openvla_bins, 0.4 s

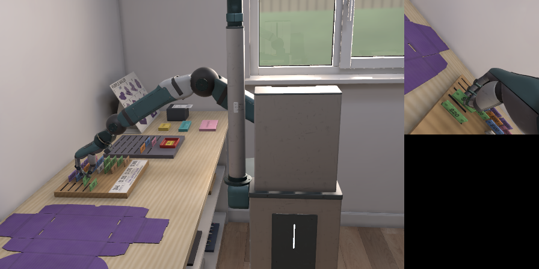R -431 148 1611, -7 91 41, -99 -10 5, 0, tips 15 40 125, 23 54 126, 6 54 126. Base. Camera 698, -4 -95 -31

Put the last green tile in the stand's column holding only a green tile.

122 141 131 128 128 128 0 128 128 128 128 128 128 128 128 128 128 128 128
